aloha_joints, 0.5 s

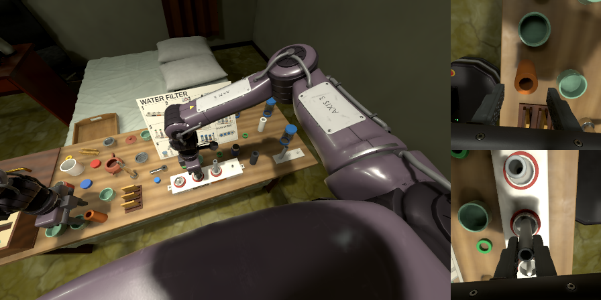R joints 92 9 -114 92 -66 2 83, 431 8 893, 0 0 -100, -100 0 0, 17. L joints 104 81 -125 106 -69 -3 23, 386 423 901, 0 0 -100, 100 0 0, 53. Torso joints 785. Base. Camera 122 -19 1482, 51 -17 -84, -31 -95 0
[1.822, 1.409, -2.188, 1.842, -1.205, -0.058, 0.408, 0.48, 1.614, 0.149, -1.984, 1.600, -1.159, 0.027, 1.444, 0.16, 0.785, 0.000, 0.000, 0.000]

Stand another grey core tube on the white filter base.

[1.822, 1.409, -2.188, 1.842, -1.205, -0.058, 0.408, 0.48, 1.613, 0.147, -1.985, 1.596, -1.159, 0.028, 1.442, 0.29, 0.785, 0.000, 0.000, 0.000]
